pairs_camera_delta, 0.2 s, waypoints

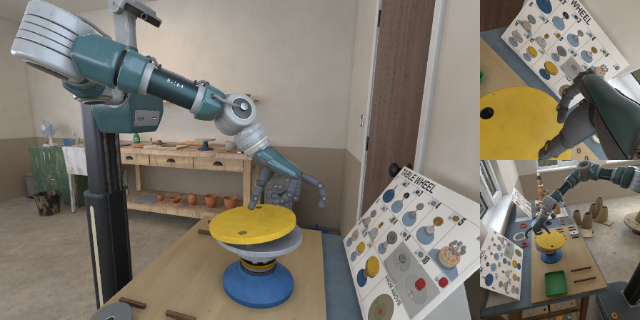R 90 102 525, -2 99 15, 100 3 -5, 82, tips 15 -17 121, 19 31 95, 4 130 108, -9 31 88, -19 32 97. Base. Camera 400, 1 -99 -17

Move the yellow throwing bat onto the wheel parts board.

position x=-9 y=-1 z=+2 rotation rx=-0.7 ry=-9.4 rz=-1.7 grip=-1 thumb thumb_x=+0 thumb_y=+0 thumb_z=+0 index index_x=+0 index_y=-2 index_z=-8 middle middle_x=+0 middle_y=+0 middle_z=+0 ring ring_x=+1 ring_y=-5 ring_z=-15 little little_x=+3 little_y=-3 little_z=-6 | base forward=+0 left=+0 turn_left=+0.0
